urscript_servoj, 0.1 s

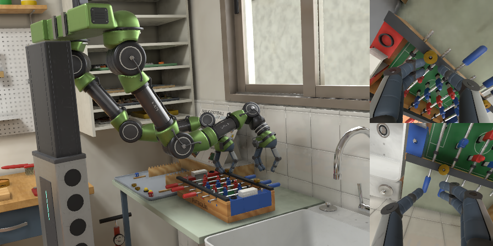R joints 12 22 88 -36 -91 -121, 599 -397 158, 0 0 -100, -22 98 0, 31, tips 0 -25 146, 12 24 146, -12 24 147. L joints -35 29 70 20 -62 149, 580 -170 117, 2 -2 -100, 47 -88 3, 24, tips 0 21 146, 12 -20 147, -12 -20 147. Torso joints 749. Base. Camera -653 -1521 589, 60 79 -13, 79 -61 -7
servoj([0.2068, 0.3885, 1.5381, -0.6244, -1.5812, -2.1190]) # right
rq_move(192) # right
set_thumb([0.000, -0.025, 0.146]) # right
set_index([0.012, 0.024, 0.146]) # right
set_middle([-0.012, 0.024, 0.147]) # right
servoj([-0.6090, 0.5132, 1.2132, 0.3480, -1.0776, 2.5995]) # left
rq_move(206) # left
set_thumb([0.000, 0.021, 0.146]) # left
set_index([0.012, -0.020, 0.147]) # left
set_middle([-0.012, -0.020, 0.147]) # left
set_torso([0.749])
set_base([0.000, 0.000, 0.0000])

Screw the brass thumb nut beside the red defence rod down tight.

servoj([0.2046, 0.3944, 1.5257, -0.6259, -1.5784, -2.1149]) # right
rq_move(191) # right
set_thumb([0.000, -0.025, 0.145]) # right
set_index([0.012, 0.023, 0.146]) # right
servoj([-0.5301, 0.6124, 1.0457, 0.4593, -1.0805, 2.4078]) # left
rq_move(208) # left
set_thumb([0.000, 0.021, 0.145]) # left
set_middle([-0.012, -0.021, 0.147]) # left
set_base([0.000, 0.000, 0.0001])
